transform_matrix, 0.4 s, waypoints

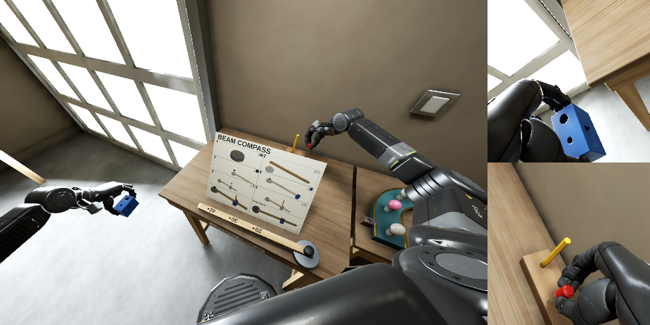R 548 -474 150, -2 7 -100, 100 -9 -2, 10, tips 15 35 124, 24 59 125, 7 60 125, -10 43 56, -22 42 51. L 496 348 77, 0 0 -100, -85 52 0, 60, tips 15 -7 124, 24 -81 125, 6 -82 125, -10 -43 56, -22 -42 51. Base. Head -15 47. Camera 68 -21 656, 66 -18 -73, -26 -97 0
right matrix: 0.089 0.996 -0.017 0.548 0.994 -0.088 0.068 -0.474 0.066 -0.023 -0.998 0.150; gripper: 0.010; thumb: 0.015 0.035 0.124; index: 0.024 0.059 0.125; middle: 0.007 0.060 0.125; ring: -0.010 0.043 0.056; little: -0.022 0.042 0.051
left matrix: -0.521 -0.853 0.003 0.496 -0.853 0.521 0.005 0.348 -0.006 0.000 -1.000 0.077; gripper: 0.060; thumb: 0.015 -0.007 0.124; index: 0.024 -0.081 0.125; middle: 0.006 -0.082 0.125; ring: -0.010 -0.043 0.056; little: -0.022 -0.042 0.051
base: 0.000 0.000 0.000
head: -0.262 0.821

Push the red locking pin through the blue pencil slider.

right matrix: 0.135 0.986 -0.095 0.539 0.987 -0.126 0.099 -0.446 0.086 -0.107 -0.990 0.157; gripper: 0.000; thumb: 0.015 0.043 0.122; index: 0.023 0.055 0.124; middle: 0.005 0.055 0.123; ring: -0.011 0.043 0.056; little: -0.021 0.042 0.051
left matrix: -0.553 -0.833 0.009 0.493 -0.833 0.553 -0.001 0.244 -0.004 -0.007 -1.000 0.079; gripper: 0.046; thumb: 0.017 -0.038 0.120; index: 0.022 -0.060 0.121; middle: 0.006 -0.069 0.122; ring: -0.010 -0.043 0.055; little: -0.021 -0.040 0.052
head: -0.261 0.821
